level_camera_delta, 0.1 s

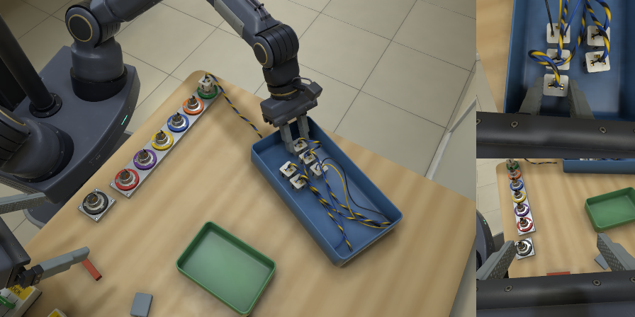R -267 538 212, 52 66 54, 70 2 -71, 110. L 134 713 482, 27 87 -42, -84 0 -54, 31. Camera 741, 0 85 53, 100 0 0

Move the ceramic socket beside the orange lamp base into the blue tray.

R500500500500500500500 L500500500500500500516
